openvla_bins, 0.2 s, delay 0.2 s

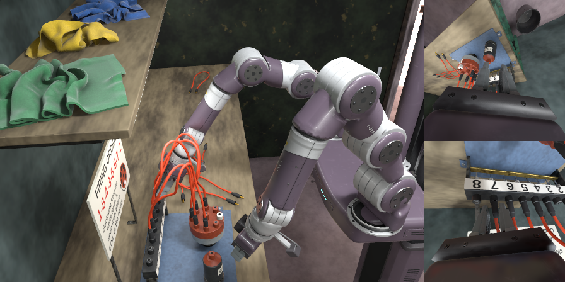R -170 163 1208, -49 81 32, 37 53 -77, 24. L 73 273 916, -25 61 75, -63 48 -61, 24. Base. Camera 1831, -6 -81 -58

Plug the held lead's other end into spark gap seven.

132 119 131 135 127 131 64 128 128 128 128 128 128 66 128 128 128
